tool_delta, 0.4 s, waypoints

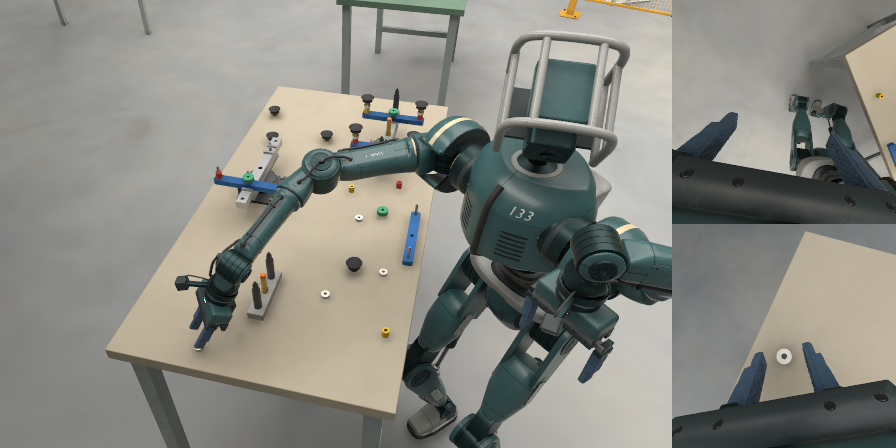R -308 1016 752, -47 86 -18, -37 0 93, 46. L 350 722 512, 0 100 0, -53 0 85, 110. Base. Camera 1065, 0 67 74, 100 -1 0

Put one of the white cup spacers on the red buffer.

R503489504502500496500 L500500500 B500500500
